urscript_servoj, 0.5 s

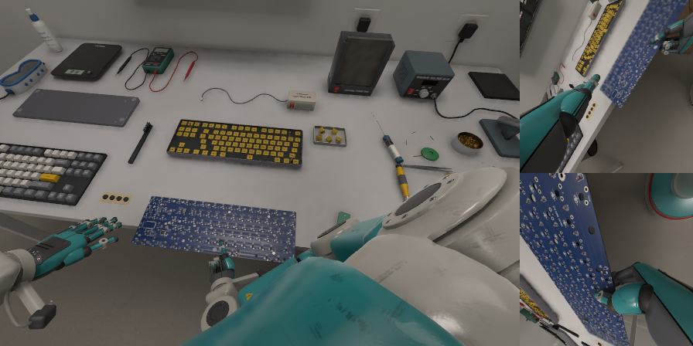R joints 15 18 -82 96 -39 -93 -75, 252 -65 1, 93 -36 0, 0 0 -100, 0, tips 9 28 81, 14 34 83, 4 34 82, -6 27 40, -14 26 36. L joints 88 60 -105 119 69 -43 12, 313 115 112, -7 9 -99, -59 80 12, 20, tips 37 -68 49, 18 -94 64, 3 -101 68, -11 -95 64, -26 -82 55. Torso joints 347. Head -38 56. Camera 97 -43 475, 44 -34 -83, -61 -79 0
servoj([0.2693, 0.3190, -1.4389, 1.6792, -0.6782, -1.6189, -1.3074]) # right
rq_move(255) # right
set_thumb([0.009, 0.028, 0.081]) # right
set_index([0.014, 0.034, 0.083]) # right
set_middle([0.004, 0.034, 0.082]) # right
set_ring([-0.006, 0.027, 0.040]) # right
set_little([-0.014, 0.026, 0.036]) # right
servoj([1.5275, 1.0389, -1.8343, 2.0753, 1.2102, -0.7578, 0.2144]) # left
rq_move(177) # left
set_thumb([0.037, -0.068, 0.049]) # left
set_index([0.018, -0.094, 0.064]) # left
set_middle([0.003, -0.101, 0.068]) # left
set_ring([-0.011, -0.095, 0.064]) # left
set_little([-0.026, -0.082, 0.055]) # left
set_torso([0.347])
set_head([-0.6619, 0.9790])

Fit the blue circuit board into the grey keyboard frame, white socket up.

set_thumb([0.013, 0.050, 0.069]) # right
set_index([0.012, 0.021, 0.077]) # right
set_middle([0.003, 0.023, 0.075]) # right
set_ring([-0.006, 0.027, 0.038]) # right
set_little([-0.014, 0.027, 0.034]) # right
servoj([1.5258, 1.0325, -1.8338, 2.0663, 1.2127, -0.7559, 0.2115]) # left
rq_move(175) # left
set_index([0.018, -0.094, 0.065]) # left
set_middle([0.003, -0.102, 0.066]) # left
set_ring([-0.011, -0.096, 0.065]) # left
set_little([-0.026, -0.082, 0.054]) # left
